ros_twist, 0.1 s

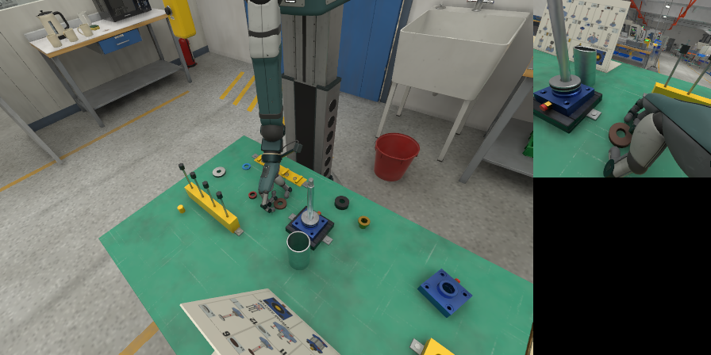R 511 331 1, 0 48 -88, 100 1 0, 33, tips 16 14 109, 15 80 110, 6 44 74. Base. Camera 854 680 645, -45 -52 -72, -67 73 -11

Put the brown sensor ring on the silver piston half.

twist: {linear: {x: 0.000, y: 0.000, z: 0.000}, angular: {x: 0.02, y: 0.00, z: 0.03}}
gripper: {position: 0.033}
thumb: {thumb_x: 0.005, thumb_y: 0.026, thumb_z: -0.015}
index: {index_x: 0.006, index_y: -0.017, index_z: -0.016}
middle: {middle_x: 0.000, middle_y: 0.000, middle_z: 0.000}
cmd_vel: {linear: {x: 0.000, y: 0.000}, angular: {z: 0.00}}
